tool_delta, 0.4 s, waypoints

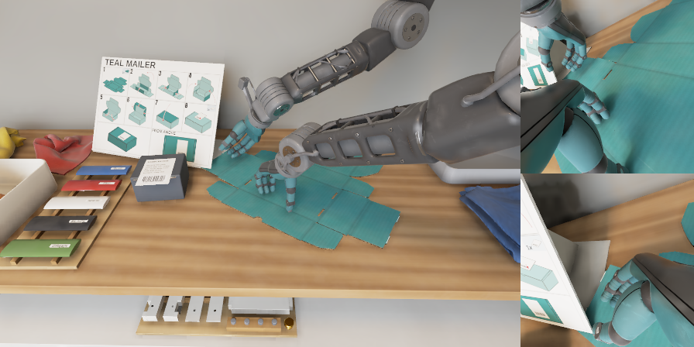R -104 405 744, -77 62 -17, 24 52 82, 31, tips 15 24 124, 21 70 126, 4 70 125, -12 71 122. L 40 454 578, 0 100 1, 48 1 -88, 71, tips 15 -3 124, 21 -88 126, 4 -89 125, -12 -90 122. Base. Camera 471, -1 55 83, 100 1 0

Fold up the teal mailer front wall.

R501500499500500500501t500500500i500501500m500500500r500500500 L502506511498500500488t499495500i499494499m500500500r500499500 B499500500
